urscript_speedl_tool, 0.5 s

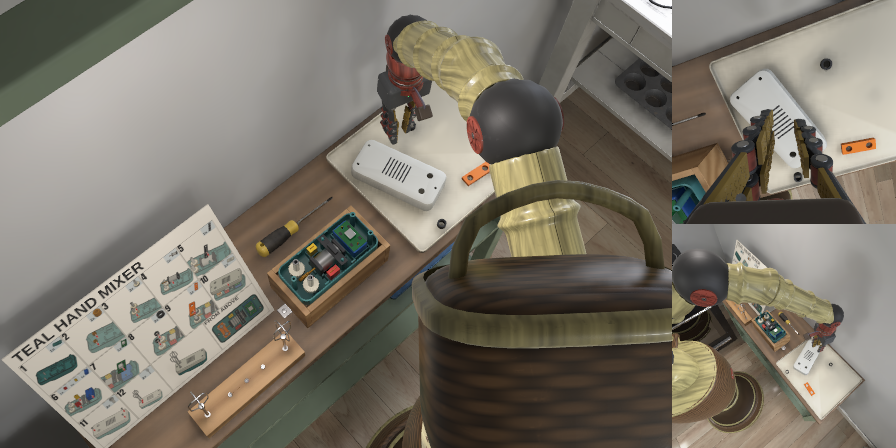R 119 1287 796, 0 100 -1, 90 0 43, 24. Base. Camera 1439, -1 91 41, 100 1 0

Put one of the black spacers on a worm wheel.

speedl(in_tool([0.114, 0.131, 0.126, 0.01, 0.01, 0.23]), a=5)
rq_move(210)
set_base([0.000, 0.000, 0.000])
